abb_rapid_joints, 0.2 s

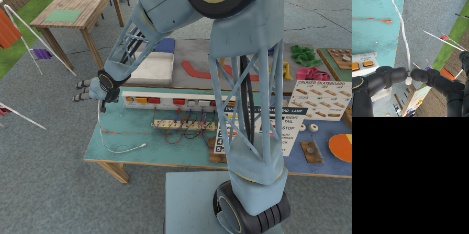R joints -22 26 28 118 -14 1 -34, 530 553 1298, 29 56 -78, -11 83 55, 4, tips 0 -17 158, 30 94 177, 0 10 161, -30 95 176. Torso joints 772. Base. Head -2 57. Camera 10 202 1911, 55 -2 -83, -3 -100 0
MoveAbsJ [-22.0,26.4,28.3,118.3,-13.6,0.9,-34.0], vmax, fine, tool0;
g_MoveTo 4.0;
Set_thumb [0.0,-16.9,158.3];
Set_index [30.3,94.1,176.9];
Set_middle [0.0,10.4,161.1];
Set_ring [-30.3,94.7,176.1];
Set_torso [772.4];
Set_base [0.0,0.0,0.0];
Set_head [-1.6,56.6];

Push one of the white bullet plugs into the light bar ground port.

MoveAbsJ [-32.0,26.0,17.2,118.4,-12.5,-0.7,-32.5], vmax, fine, tool0;
g_MoveTo 0.0;
Set_thumb [0.0,-7.0,152.2];
Set_index [30.3,94.0,176.9];
Set_middle [0.0,-5.6,151.1];
Set_ring [-30.3,94.8,176.1];
Set_head [-1.7,56.6];
